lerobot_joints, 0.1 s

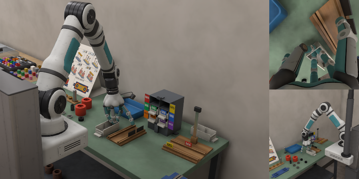R joints -18 33 113 -15 38 -149, 522 109 38, 0 -17 -98, -100 1 0, 0, tips 0 -6 145, 89 -29 145, 6 7 148, -5 7 147, -90 -29 145. Torso joints 710. Base. Camera -561 -976 852, 69 62 -38, 68 -73 4
{"j1.pos": -18.2, "j2.pos": 33.4, "j3.pos": 112.8, "j4.pos": -15.4, "j5.pos": 37.9, "j6.pos": -148.8, "grip.pos": 0, "thumb_x.pos": 0.0, "thumb_y.pos": -5.9, "thumb_z.pos": 145.1, "index_x.pos": 89.2, "index_y.pos": -28.9, "index_z.pos": 145.1, "middle_x.pos": 5.6, "middle_y.pos": 6.7, "middle_z.pos": 148.0, "ring_x.pos": -5.4, "ring_y.pos": 7.2, "ring_z.pos": 147.0, "little_x.pos": -89.6, "little_y.pos": -29.4, "little_z.pos": 145.0, "t1.pos": 710.4, "forward.pos": 0.0, "left.pos": 0.0, "turn_left.pos": 0.0}

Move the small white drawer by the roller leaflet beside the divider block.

{"j1.pos": -18.2, "j2.pos": 33.6, "j3.pos": 112.9, "j4.pos": -15.6, "j5.pos": 37.6, "j6.pos": -148.6, "grip.pos": 0, "thumb_x.pos": 0.0, "thumb_y.pos": 3.5, "thumb_z.pos": 139.1, "index_x.pos": 88.8, "index_y.pos": -28.8, "index_z.pos": 145.3, "middle_x.pos": -3.4, "middle_y.pos": -3.3, "middle_z.pos": 140.0, "ring_x.pos": 3.2, "ring_y.pos": -2.3, "ring_z.pos": 138.9, "little_x.pos": -89.5, "little_y.pos": -29.4, "little_z.pos": 145.1, "t1.pos": 710.4, "forward.pos": 0.0, "left.pos": 0.0, "turn_left.pos": 0.0}
